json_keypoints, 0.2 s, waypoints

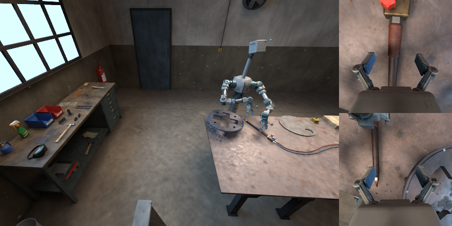R 518 43 194, 46 18 -87, 57 -81 14, 96. L 636 214 56, 25 18 -95, 57 -82 0, 96. Base. Camera 2122 -824 1333, -80 -11 -60, -13 99 0
{"right": {"points": [461.9, 21.9, 298.0, 484.5, 90.3, 185.8, 550.8, -3.5, 201.9]}, "left": {"points": [606.6, 192.7, 170.0, 669.4, 166.2, 55.5, 603.5, 261.6, 56.0]}, "base": [0.0, 0.0, 0.000]}

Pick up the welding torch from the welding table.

{"right": {"points": [462.1, 22.1, 297.9, 484.6, 90.5, 185.8, 550.9, -3.3, 201.8]}, "left": {"points": [609.9, 198.4, 146.8, 671.5, 173.3, 32.8, 610.6, 264.9, 32.8]}}
